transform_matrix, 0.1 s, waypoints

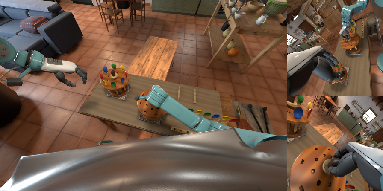R 387 -110 249, 1 1 -100, 92 -38 0, 20, tips 15 28 124, 21 63 125, 5 64 125. L 407 249 425, 0 0 -100, -39 92 0, 28, tips 15 -25 125, 22 -68 126, 4 -68 125. Base. Camera 86 -8 783, 52 -7 -85, -13 -99 0
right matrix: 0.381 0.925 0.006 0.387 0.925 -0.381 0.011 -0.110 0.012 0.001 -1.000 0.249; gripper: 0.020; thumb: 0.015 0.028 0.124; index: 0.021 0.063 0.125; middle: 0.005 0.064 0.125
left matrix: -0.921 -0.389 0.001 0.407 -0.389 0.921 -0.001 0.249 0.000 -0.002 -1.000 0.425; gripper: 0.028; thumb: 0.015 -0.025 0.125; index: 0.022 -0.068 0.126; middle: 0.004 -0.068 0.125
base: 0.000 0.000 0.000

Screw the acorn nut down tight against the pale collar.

right matrix: 0.507 0.862 0.003 0.387 0.862 -0.507 0.001 -0.110 0.003 0.002 -1.000 0.249; gripper: 0.004; thumb: 0.016 0.042 0.120; index: 0.020 0.057 0.123; middle: 0.004 0.060 0.124
left matrix: -0.923 -0.386 -0.004 0.407 -0.386 0.923 -0.001 0.249 0.004 0.001 -1.000 0.424; gripper: 0.029; thumb: 0.015 -0.024 0.125; index: 0.021 -0.068 0.126
base: 0.000 -0.001 0.000
